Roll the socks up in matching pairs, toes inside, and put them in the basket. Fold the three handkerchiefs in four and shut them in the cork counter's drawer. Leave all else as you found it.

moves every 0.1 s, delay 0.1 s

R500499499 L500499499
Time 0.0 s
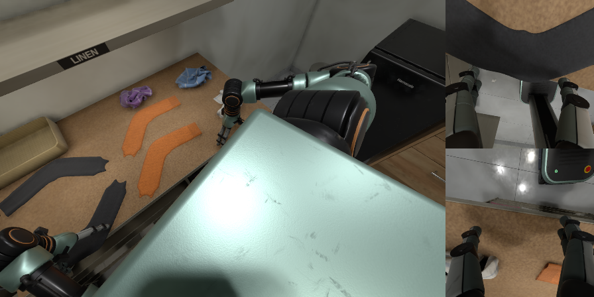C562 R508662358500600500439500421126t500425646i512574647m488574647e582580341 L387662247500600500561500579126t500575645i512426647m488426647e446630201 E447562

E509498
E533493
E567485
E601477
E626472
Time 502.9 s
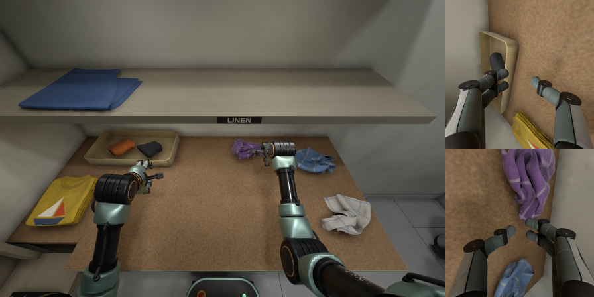C548 R550657383500581559500441581019t500482643i512518646m488518645e550627271 L428638342489574566512567427036t500527645i512474647m488474646e426634235 E500548

hold
R500498499
Rm500501500
R500501501499501500500t500502500i500499500m500499500
R500505505498502500500t500506498i500496499m500496499
R500507508497502500500t500502500i500499500m500499500
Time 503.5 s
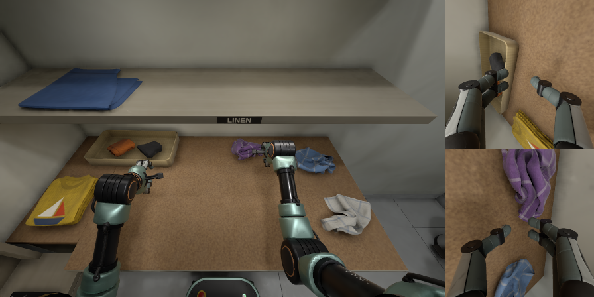C548 R550658384500581559501441581027t500477646i512522647m488521646e550627271 L428638343489574566512567427036t500527645i512474647m488474646e426634235 E500548

R501508509497502500500t500504499i500496499m500497499
R501508509497503500500t500498501i500500501m500501501
R501508508497503500500
R500506507498502500500
R500504504i500501500
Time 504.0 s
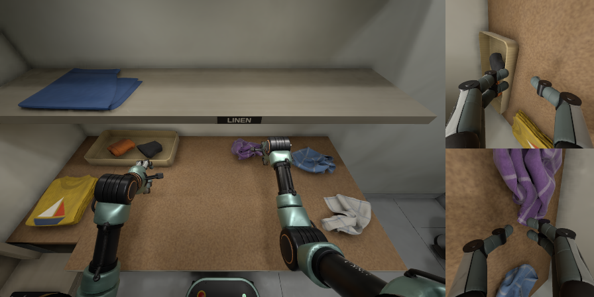C548 R550662388503584554505446584023t500480645i512519647m488520647e550624278 L428638342489574566512567427036t500527645i512474647m488474646e426634235 E500548

R500503502
R500502501
R501502501
R501503501
R500503502
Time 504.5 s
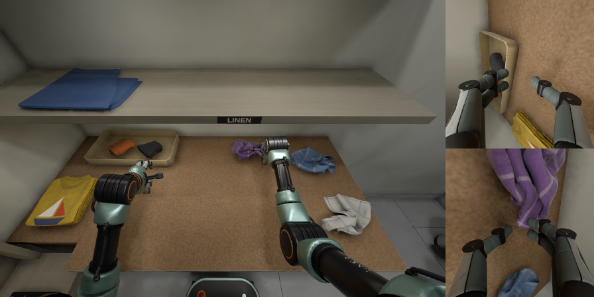C548 R550665390504585553505447584025t500479646i512520647m488520647e551622280 L428638342489574566512567427036t500527645i512474647m488474646e426634235 E500548

R500502502
R500501501
hold
hold
R501500503492500501500i500499500m500499500
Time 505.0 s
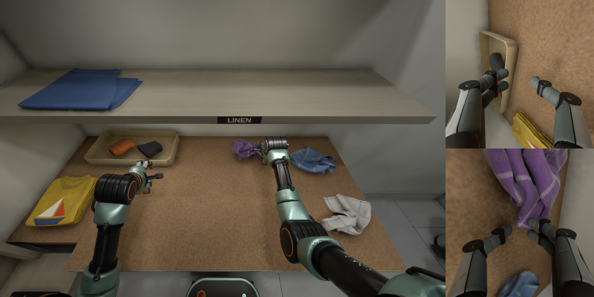C548 R550666391503585553505447584025t500479646i512520647m488520647e551622280 L428638342489574566512567427036t500527645i512474647m488474646e426634235 E500548

R502501506484500501500t500504499i500497499m500496499
R502500509481500501500t500502500i500498500m500498500
R502501506482500501500t500503499i500497499m500497499 L500499500
R502499504488500501500t500500501i500499500m500500501
R501499500m500501500
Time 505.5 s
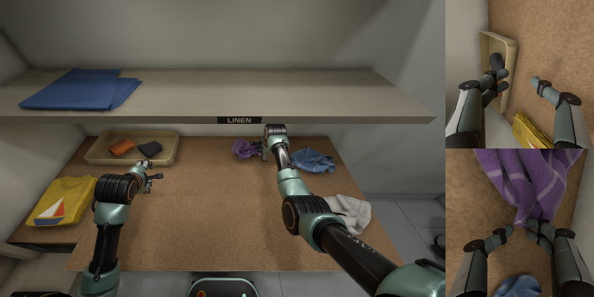C548 R551667394502595532506468595020t500481645i512518646m488518647e553610295 L428638342489575566512567426036t500527645i512474647m488474646e426634235 E500548

R500500498t500499500i500501500m500501500
R500500499
R500500500
hold
hold
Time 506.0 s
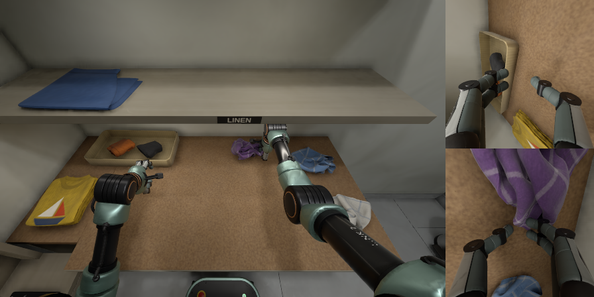C548 R551668394502596527506473596021t500481645i512518646m488518647e553606299 L428638342489574566512567427036t500527645i512474647m488474646e426634235 E500548

hold
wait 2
Rt500504500i500496500m500495500
hold
R500499500t500504500m500495500
Rt500504500i500496500m500495500
